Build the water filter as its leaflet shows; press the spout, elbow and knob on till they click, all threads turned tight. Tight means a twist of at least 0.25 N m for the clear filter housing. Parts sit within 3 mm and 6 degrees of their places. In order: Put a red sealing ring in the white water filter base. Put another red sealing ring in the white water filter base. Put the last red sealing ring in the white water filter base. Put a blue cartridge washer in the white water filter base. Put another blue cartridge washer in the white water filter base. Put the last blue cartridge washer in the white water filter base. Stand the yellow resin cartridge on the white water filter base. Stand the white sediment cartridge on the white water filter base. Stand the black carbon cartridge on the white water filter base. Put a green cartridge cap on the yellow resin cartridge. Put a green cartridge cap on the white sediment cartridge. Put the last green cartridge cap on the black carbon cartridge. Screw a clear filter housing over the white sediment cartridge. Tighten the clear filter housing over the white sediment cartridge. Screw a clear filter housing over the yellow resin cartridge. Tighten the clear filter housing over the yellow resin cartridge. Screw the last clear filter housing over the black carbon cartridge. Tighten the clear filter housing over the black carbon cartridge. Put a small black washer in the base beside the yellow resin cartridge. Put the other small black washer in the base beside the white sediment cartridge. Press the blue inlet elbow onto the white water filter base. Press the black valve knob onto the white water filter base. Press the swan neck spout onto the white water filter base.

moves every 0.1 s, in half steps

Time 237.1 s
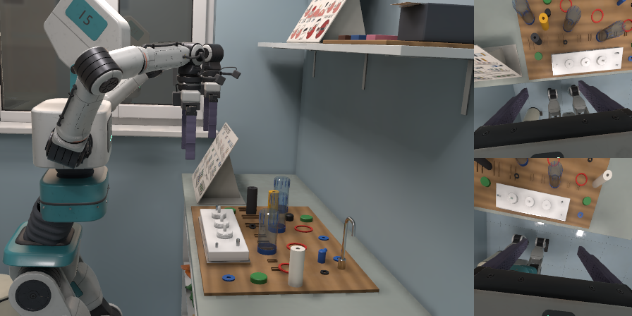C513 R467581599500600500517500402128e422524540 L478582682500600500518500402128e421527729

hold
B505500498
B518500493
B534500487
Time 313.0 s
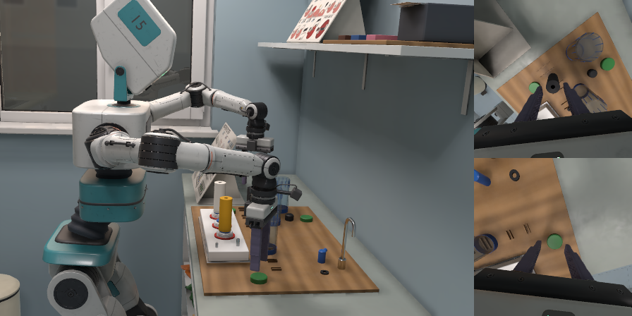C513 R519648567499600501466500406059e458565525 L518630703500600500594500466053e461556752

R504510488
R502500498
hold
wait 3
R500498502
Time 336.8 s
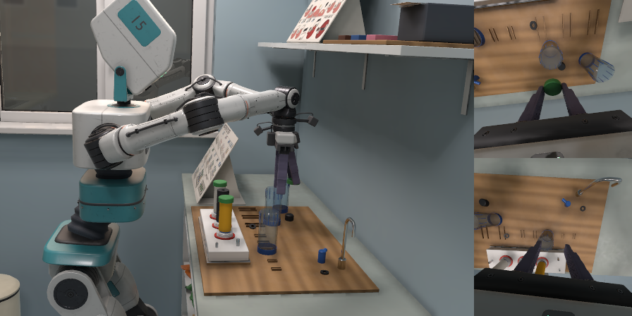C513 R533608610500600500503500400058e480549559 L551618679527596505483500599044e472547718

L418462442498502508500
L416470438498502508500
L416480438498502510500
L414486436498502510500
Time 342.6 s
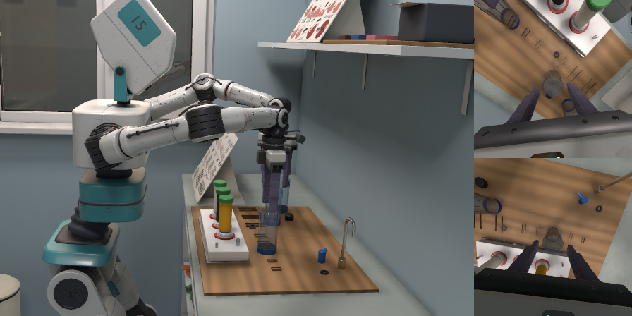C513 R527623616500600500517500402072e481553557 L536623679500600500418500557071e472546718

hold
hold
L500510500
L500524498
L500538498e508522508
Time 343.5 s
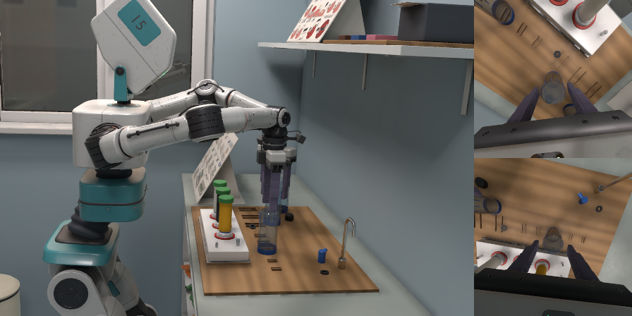C513 R527623616500600500517500402072e481553557 L536633679500600500418500557071e474551719

hold
hold
L498500500500500500479
hold
L500500500
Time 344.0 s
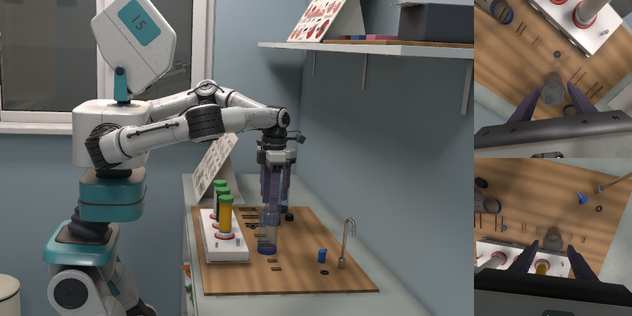C513 R527623616500600500517500402072e481553557 L536634679500600500418500557071e474551719

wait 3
L500500500500500500492
hold
hold
L500480500
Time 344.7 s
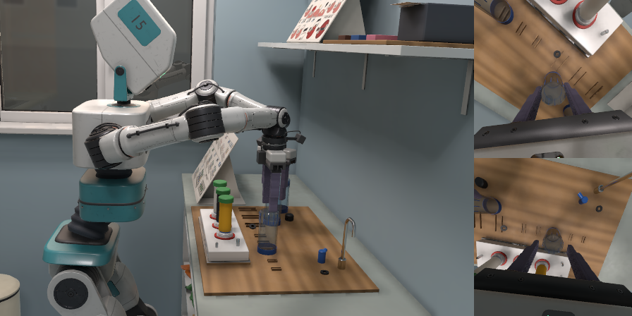C513 R527623616500600500517500402072e481553557 L536634679500600500418500557057e474551719

L496456498
L488430494500498500500
L478412492500496500500
L466404486500496500500
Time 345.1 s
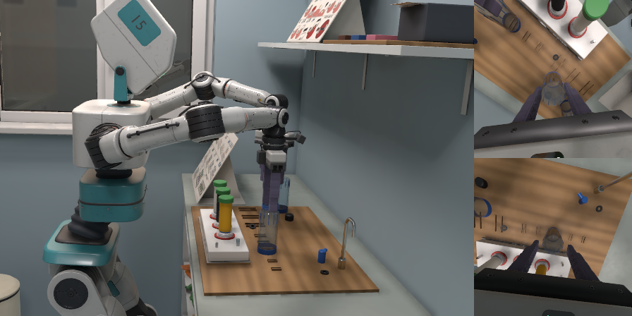C513 R527623616500600500517500402072e481553557 L532617678500600500417500556057e471544720

L456406482500494500500
L446414478500494500500
L438420474500492502500
L430428470500490502500
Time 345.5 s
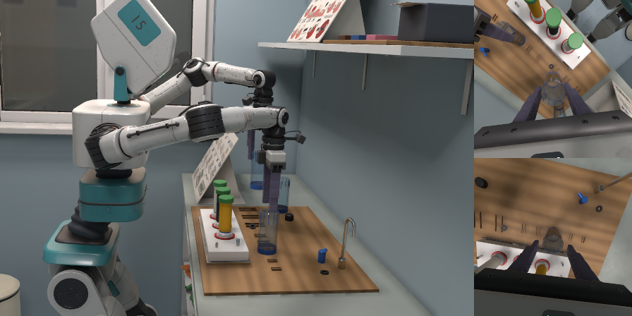C513 R527623616500600500517500402072e481553557 L519598673500600500414500551057e463532722

L424436468500490502500
L420444466500490502500e454452500
L416452466500488502500
L412468462500488500500
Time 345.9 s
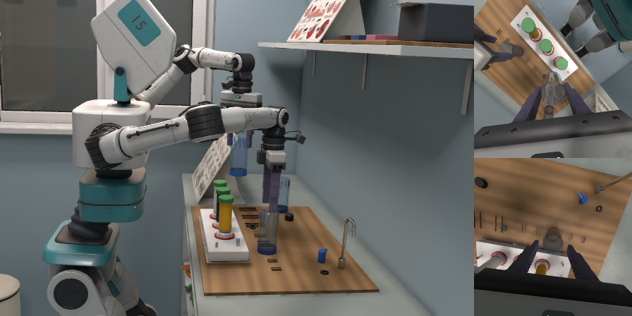C513 R527623616500600500517500402072e481553557 L503588666500600500410500544057e453522722

L416486464500490500500
L438508474500492502500
L466524486
L488520494498498502500
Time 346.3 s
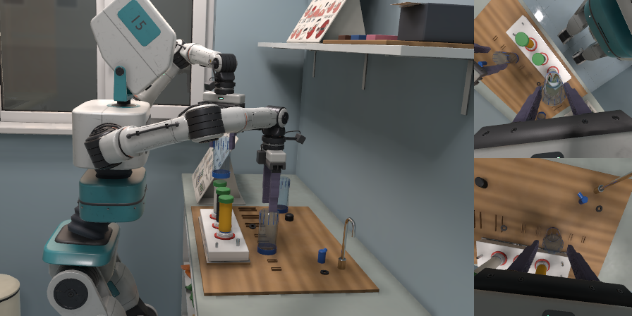C513 R527623616500600500517500402072e481553557 L490588660500600500408500539057e448517723

hold
hold
hold
L500504498
L500512498500498500500
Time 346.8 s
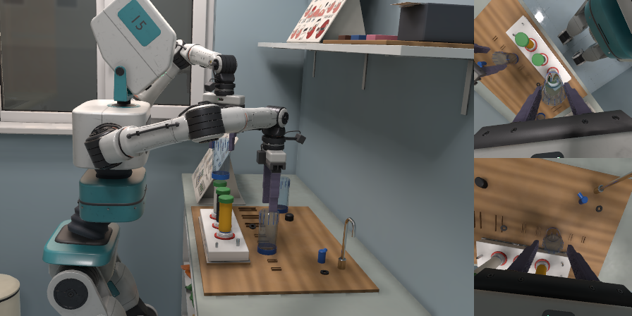C513 R527623616500600500517500402072e481553557 L489589660500600500408500538057e448517723

L500520500500480500500
L500528500500460500500
L500542500500452500500
L500558500500450500500
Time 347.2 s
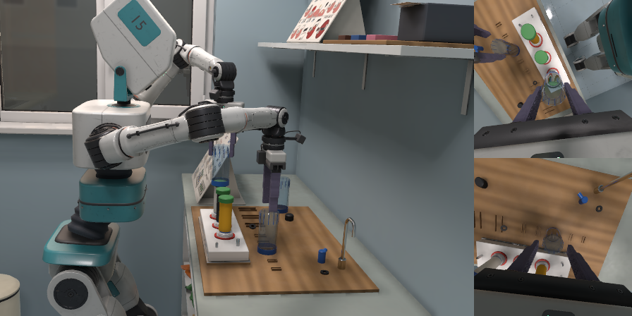C513 R527623616500600500517500402072e481553557 L489597660500600500401500514057e448517722

L500570500500450500500
L500576500500450500500
L500572500500452500500
L500562500500456500500
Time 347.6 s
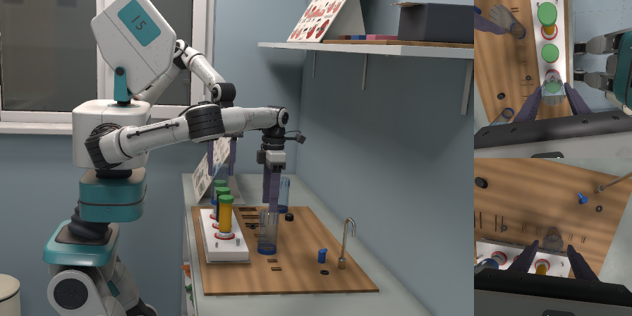C513 R527623616500600500517500402072e481553557 L489613660500600500403500475057e450517717

L500546500500472500500
L500530500
L500514500
L500504500
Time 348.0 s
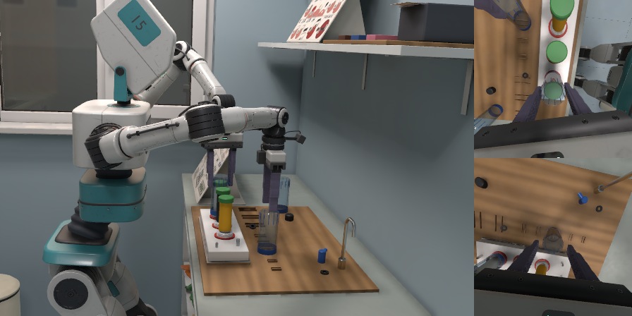C513 R527623616500600500517500402072e481553557 L489620660500600500407500463058e451518715

hold
hold
L500502500500544500500
L500502500500590500500
L500502500500604500500
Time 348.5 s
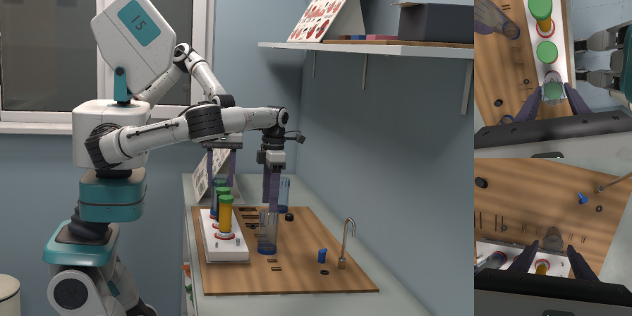C513 R527623616500600500517500402072e481553557 L489620660500600500400500496057e454521718

L500502498500604500500
L500502498500604500500
L500502498500606500500e520528522
L502502498500606500500
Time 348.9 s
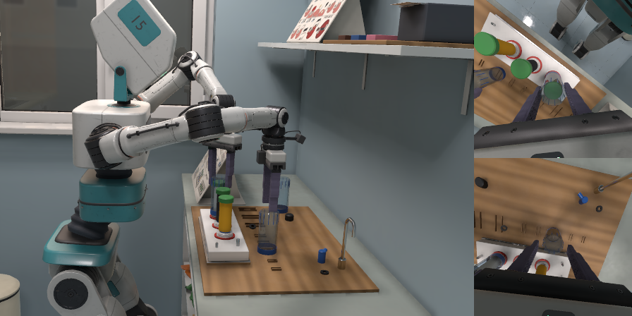C513 R527623616500600500517500402072e481553557 L489620660500600500427500569057e459528724

L502502498500604500500
L502502498498604500500
L502502498498606500500
L502502498498606500500e514528514
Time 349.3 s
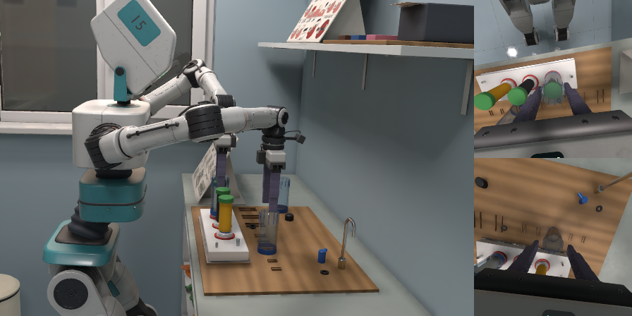C513 R527623616500600500517500402072e481553557 L489621660500600500499500600057e463535728

L502502498498604500500
L502502498498604500500
L502502498498606500500
L502502496498606500500
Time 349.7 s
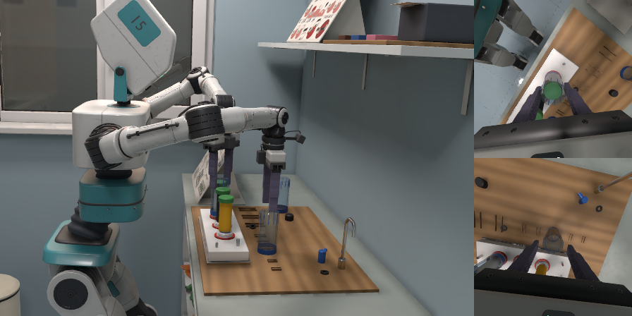C513 R527623616500600500517500402072e481553557 L489621660500600500572500570057e466541730

L500502496498604500500e512526508
L500502496498604500500
L500502496498606500500
L500502496498606502500
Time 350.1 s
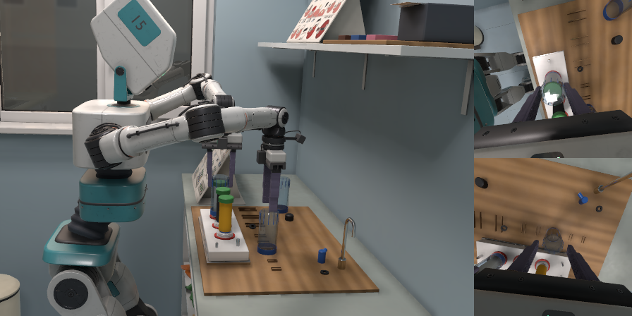C513 R527623616500600500517500402072e481553557 L489621660500600500600500497057e469547732

L500502496498604502500e508522504
L500502496498604502500
L500502496500604502500
L500502496500606502500
